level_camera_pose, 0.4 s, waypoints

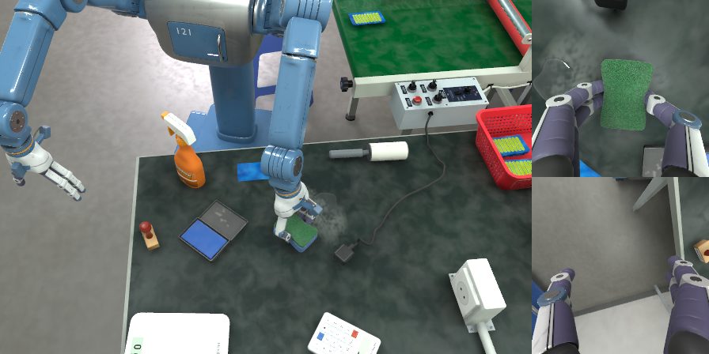R -511 883 597, 0 100 0, 98 0 -21, 126, tips 0 -75 146, 12 74 147, -12 74 147. L 74 985 545, 18 98 -10, -65 4 -76, 48, tips 0 37 146, 12 -28 147, -12 -28 147. Camera 1776, 0 82 58, 100 0 0
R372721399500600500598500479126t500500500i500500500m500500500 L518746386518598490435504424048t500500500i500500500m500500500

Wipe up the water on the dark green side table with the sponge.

L533746402517598488428504431033t500496500i500503500m500503499
